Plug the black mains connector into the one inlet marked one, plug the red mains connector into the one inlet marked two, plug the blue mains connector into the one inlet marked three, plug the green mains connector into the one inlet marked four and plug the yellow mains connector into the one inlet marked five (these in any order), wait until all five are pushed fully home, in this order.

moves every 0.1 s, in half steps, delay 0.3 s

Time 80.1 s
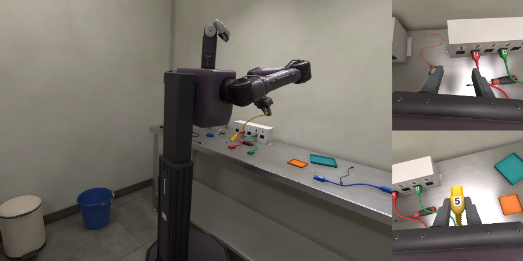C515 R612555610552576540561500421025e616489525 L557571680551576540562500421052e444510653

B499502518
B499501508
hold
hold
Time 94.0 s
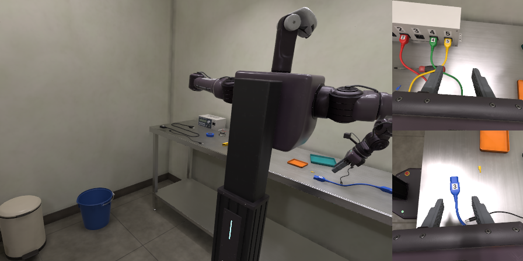C515 R671604505458582539563496577051e693511412 L606571617545576546571500430052e500510577

hold
hold
R491512508498500501495
R482524515498502501491
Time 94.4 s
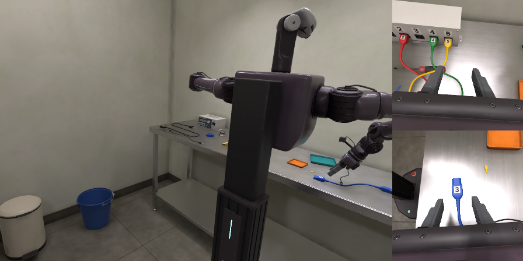C515 R669606505455582536563500578051e693511414 L606571617545576546571500430052e500510577

R478528518
R480526514
R484526508
R487526506
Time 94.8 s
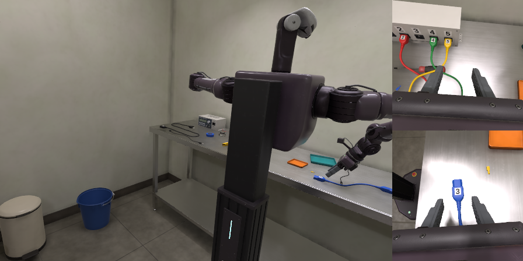C515 R667610508455582536563501577051e695513418 L606571618545576546571500430052e500510577

R489524506
R491518505
R496510501
hold
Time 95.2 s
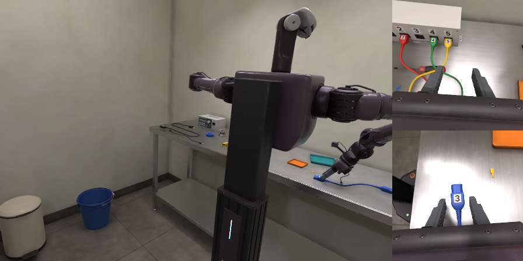C515 R663616510455582536563501577042e695516423 L606571617545576546571500430052e500510577

hold
R499498498500500500460
R499498498500500500460
R499498498500500500460
